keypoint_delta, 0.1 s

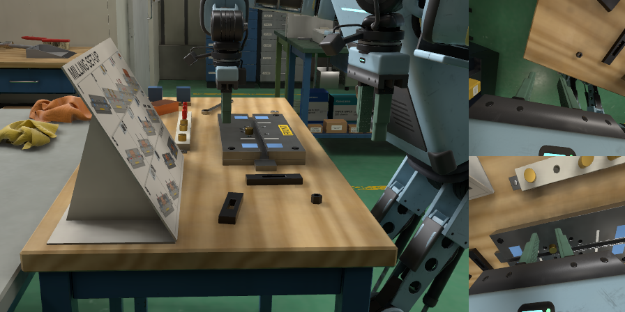R -15 299 1278, 0 100 0, -6 0 100, 33. L 217 212 838, 0 100 0, -21 0 98, 44. Base. Camera 375, 1 30 95, 100 -2 0

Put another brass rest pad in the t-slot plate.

R443500493500500501500500501 L500500500 B500500500
